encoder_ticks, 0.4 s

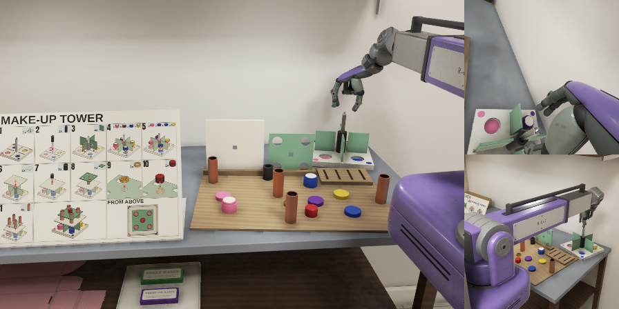R joints 7 89 169 29 -64 -49, 774 2 184, -1 3 -100, 82 58 1, 51, tips 15 15 122, 24 81 123, 6 81 123, -8 31 78, -18 32 70. Torso joints 695. Base. Camera -376 524 538, 91 -13 -39, -14 -99 -1
2130,3061,169,2375,1324,1492,51,15,15,122,24,81,123,6,81,123,-8,31,78,-18,32,70,695,0,0,2048

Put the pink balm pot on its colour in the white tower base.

2010,3059,83,2294,1406,1571,52,15,14,122,24,81,123,6,81,123,-8,31,78,-18,32,70,695,0,0,2048
